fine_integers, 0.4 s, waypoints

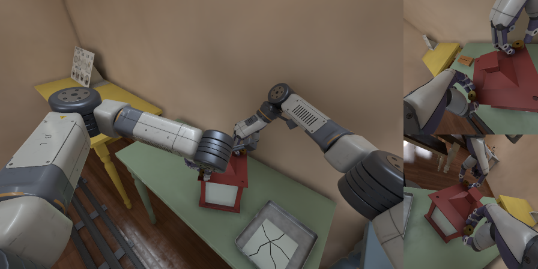R 615 57 971, 0 0 -100, -50 87 0, 27, tips 15 25 124, 24 68 126, 6 68 125, -10 40 66, -22 39 60. L 467 157 971, 0 0 -100, -77 -64 0, 28, tips 15 -25 124, 24 -68 125, 6 -68 125, -10 -40 66, -21 -39 60. Base. Camera 130 31 1412, 73 28 -62, 36 -93 0
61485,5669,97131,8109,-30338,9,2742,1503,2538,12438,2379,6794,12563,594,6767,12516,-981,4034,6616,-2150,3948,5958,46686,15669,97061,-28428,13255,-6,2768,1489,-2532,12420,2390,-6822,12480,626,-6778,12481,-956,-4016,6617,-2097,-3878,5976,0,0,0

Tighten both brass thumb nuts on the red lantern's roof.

61489,5684,97117,6530,-30718,0,299,1707,4762,11849,2192,5405,12284,571,5620,12229,-981,4034,6416,-2150,3948,5758,46681,15687,97087,-27712,14702,-43,2142,1494,-2655,12427,2389,-6303,12580,626,-6269,12486,-960,-4028,6542,-2078,-3875,5989,1,20,0
